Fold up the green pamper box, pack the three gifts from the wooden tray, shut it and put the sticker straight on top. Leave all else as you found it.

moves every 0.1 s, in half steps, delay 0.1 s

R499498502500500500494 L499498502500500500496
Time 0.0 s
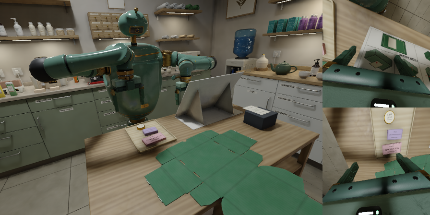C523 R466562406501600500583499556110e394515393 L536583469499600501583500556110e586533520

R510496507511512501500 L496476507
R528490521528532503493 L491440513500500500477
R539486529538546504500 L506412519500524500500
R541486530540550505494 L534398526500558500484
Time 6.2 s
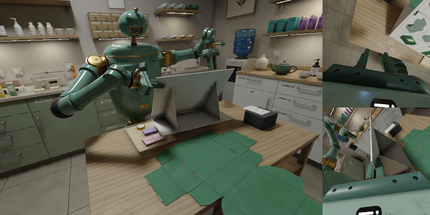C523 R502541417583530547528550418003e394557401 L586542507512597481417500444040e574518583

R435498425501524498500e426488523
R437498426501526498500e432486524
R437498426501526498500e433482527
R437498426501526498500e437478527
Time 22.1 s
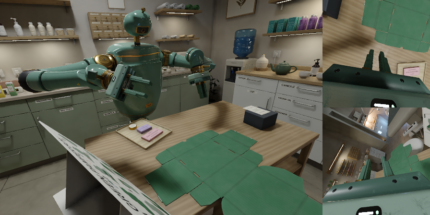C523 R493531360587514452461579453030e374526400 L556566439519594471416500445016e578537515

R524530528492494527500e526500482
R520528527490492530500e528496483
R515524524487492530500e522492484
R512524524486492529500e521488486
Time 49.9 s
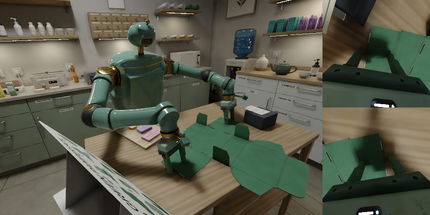C523 R514610364516598492429505430071e434560384 L599609449508598483428494430071e587557529

R519506512501500498500 L493504482
R511506508
L495504494
L496504495
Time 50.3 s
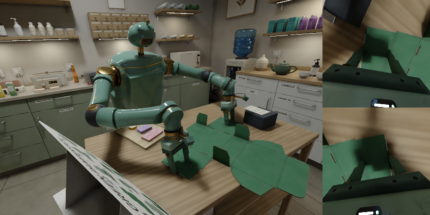C523 R517610366516598491429505430071e437560384 L598609446508598484429494430071e586557526

hold
R505506504501500498500 L496504495499502502500
R505500504494500505500 L496498495505502494500
R504494501488498513500 L498492493512502487500
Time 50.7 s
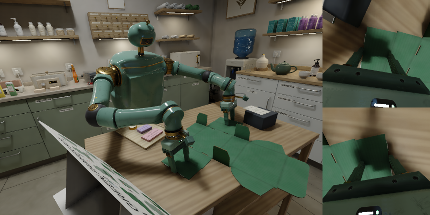C523 R517610366515598490429504430070e438560384 L598609446509598485429496430071e586557526

R505486504490498510500 L495482494510500490500
R505476506 L492474491
R510464513502500497500 L487464490496502502500
R515458516505500494500 L482458487494502505500
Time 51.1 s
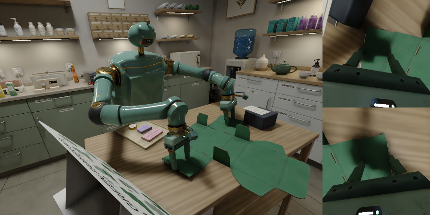C523 R518606366509598485429495430071e441558384 L597605445515598491429505430071e586554522

R520458520508500493500 L479458482494500508500
R518464519511500488500 L480464483489500512500
R492492494520498480500 L506492509480502520500
R467520471526498475500 L532522534475502526500
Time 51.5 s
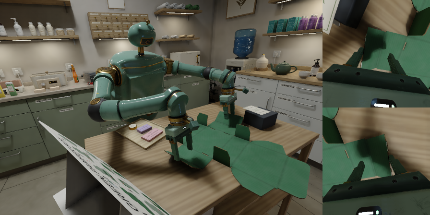C523 R520598368515598490429504430071e442554383 L594597442509598484428495431071e587551522

R470540473521500478500 L529542529480500523500
R487548490514500485500 L510550513486500515500
R497534500 L500536503492500507500
hold
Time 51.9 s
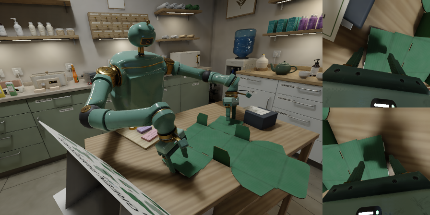C523 R516607364528596505431523431070e432561384 L599606447495596472430476433070e587558533

hold
R497500500
hold
R500500500
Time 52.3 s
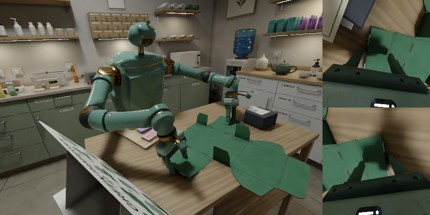C523 R516607364528596504431523431070e431562384 L599606447495596471430476433070e587559533

hold
L499500502
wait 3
R509490512508500493500 L487490490492500507500
R519480522514500485500 L476480479488500513500
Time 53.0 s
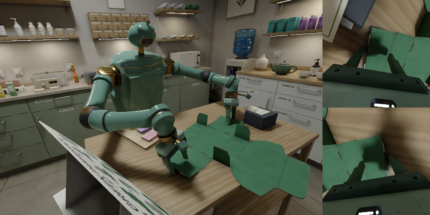C523 R516607364529596505431524432070e431562384 L599606447495595470430475433070e587559533

R520464527512500487500 L471464478488500513500
R521450536510500490500 L463450480490500510500
R525452546509500492500 L452452477491502508500
R518468536 L465466484
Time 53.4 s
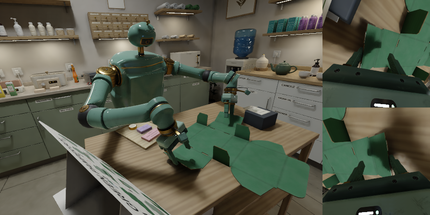C523 R520599370536592512433535434071e431560384 L593598443488592463433465435071e587558534

R489488502498500503500 L499488512503500500500e505484506
R458506469491498508500 L530506540509500492500
R450506463486500515500 L538506546514500485500
R460496480484500518500 L523496537518500483500
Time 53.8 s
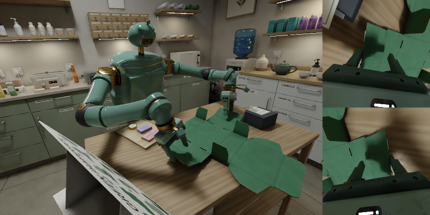C523 R515597368533594508432530433070e429559383 L595596447491594467432470434070e588555535

R480472510482500517500 L492472521518500483500
R498452536486500515493 L462450501514500485485
R519458542493500512500 L437454471
R535478536497500510487 L427470443502500497476
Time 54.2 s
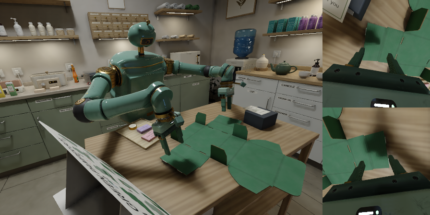C523 R512590371522598498429514430063e429553382 L591590450502597477429485431055e589549534

R545490531499500512500 L424480428
R545490531502500511493 L431482426500500500493
R543486532500498510500 L460486420501500496500
R542488531500498510493 L501492416502500491500
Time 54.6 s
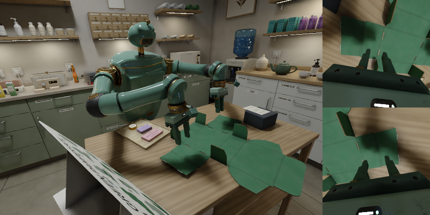C523 R522588378513599498429508430048e442549382 L576586434503598478429487431034e586546518

R542488531500500510500 L538500419504500488500
R543488532500500510493 L563504422504500485500
R543488532500500510500 L572506427504500485500
R540488530498500509500 L570506433504500485500
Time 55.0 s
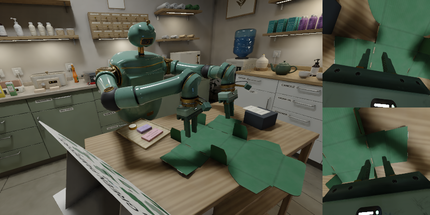C523 R531586385505600498429502430034e455545386 L585586416511598482428495431034e578544499

R524494518499500504500 L543504459
L514500488
R499498502 L504498501
hold
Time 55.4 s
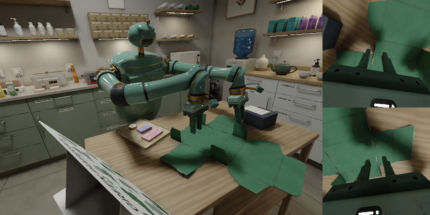C523 R536585388502600498429500430034e463542389 L593587409516597483428500431034e568542488

L503506500
L506538495
L510568490500502497500
L510566490
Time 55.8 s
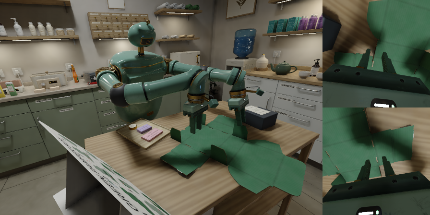C523 R536585388502600498429500430034e463542389 L594592408516597483428500431034e568544487

L508544493500500500500
L504522498
hold
hold
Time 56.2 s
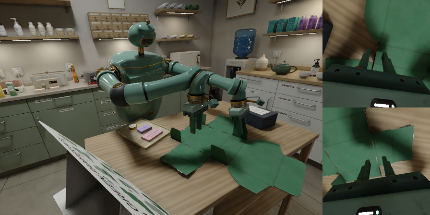C523 R536585388502600498429500430034e463542389 L596601406516597483428500431034e564548484

L499498502498500499466
hold
L499498502500500500500
R499498502
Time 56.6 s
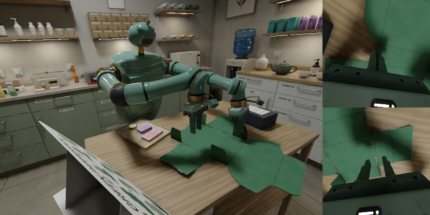C523 R536585388502600498429500430034e463542389 L596601406517597482428500431002e565548485

L500498500
hold
hold
R505508494 L498492503488500489500
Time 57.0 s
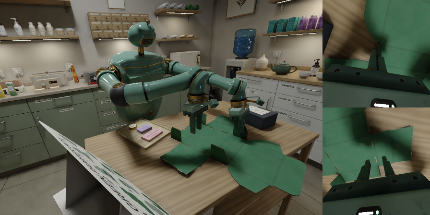C523 R536585388502600498429500430034e463542389 L596601406517597482428500431002e564548485

R511518488 L492484507477500478500
R517524488 L488484513467502471500e567516585
R519524484 L484482515462502467500
R517524480 L481482518459502462500
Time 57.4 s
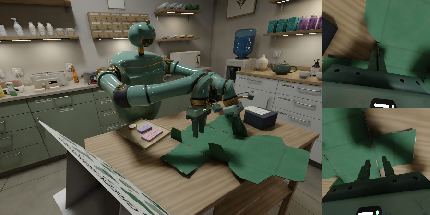C523 R539589386502600498429500430034e465544391 L594598408534588466428501430002e575551497

R517524480 L477486520454502458500
R519524482 L477488520455502459500
R520522483 L478492519460502463500
R520520480 L484494515470502470500
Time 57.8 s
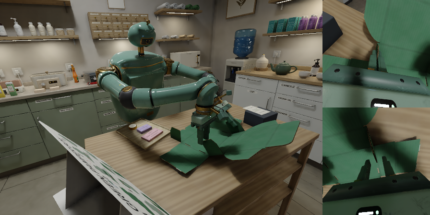C523 R543595382502600498429500430034e470547394 L590595413556560442428500431002e581557511

R520520477 L487498510478500479500
R520520477 L494498505487500488500
R521520478498500499466
R516514485
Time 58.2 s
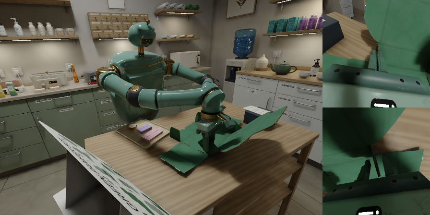C523 R547600377502600499429500430034e476548399 L587595415562544435428500431002e581563516

hold
hold
R497498498497500500500
hold
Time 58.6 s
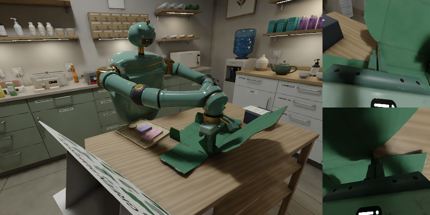C523 R549601376502600499429501430002e480548403 L587595415561544435427499431002e581563516

hold
L502500501500498497532
hold
L502498501
hold
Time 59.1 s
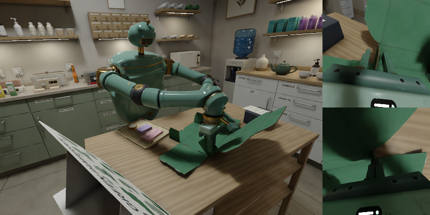C523 R549601376502600499428500430002e480548403 L588595415562544435428500431034e581564516

R500498500497500498500 L492494507
R498500503489498492500 L471480528
R494502505480498483500 L451466553
R488502509474498475500 L441464563503500502500
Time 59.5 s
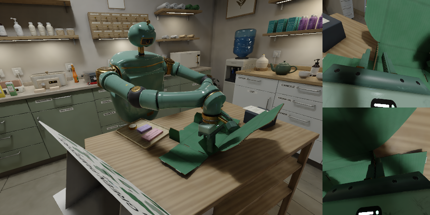C523 R549601376506600493429499430002e477549400 L583592419562543435428500431034e581564517

R489502512472498471500e423524453 L439470565504500505500e504506521
R489506514470498473500 L438480566e500514517
R490504513472498474500 L434494568500498500500e494528515
R494502508484498485500 L439512565498498496500
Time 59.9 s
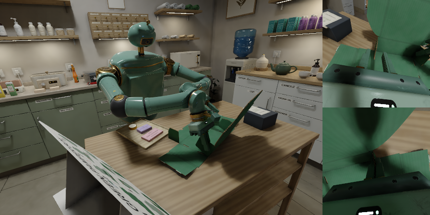C523 R546601378526593473428500430002e461554390 L570587433561546435427500431034e582566523

R498502503495500496500 L447530558493498492500
R500502500 L465548541484498485500
L476560525478500479500
L485554514478500479500
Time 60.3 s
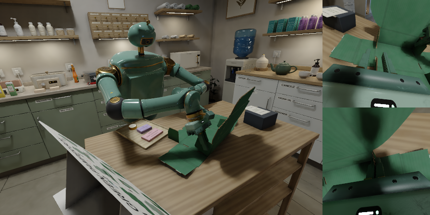C523 R546601379530590469428500430002e457556389 L560595444565535432428500431034e579576527

L490538507483500482466
L495520504490502490500
hold
hold
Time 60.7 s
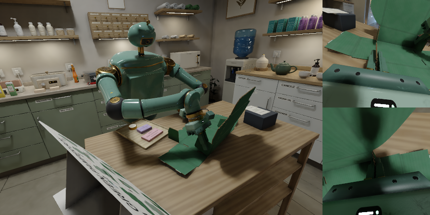C523 R546601380530591470429501430002e457556389 L559601444568520430428500430003e576581529

hold
hold
L501502498516502515500
L506500495531502528500e518472496
L512502491543502537500e523460490
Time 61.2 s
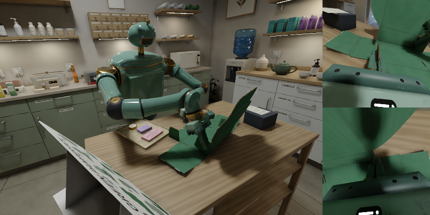C523 R546601380530591471429501430002e457556389 L559601444568525431429499430002e576581529

L514502488548502543500e522456484
L514506488553502549500e521452476
L515508486556502552500
L514510488556500552500
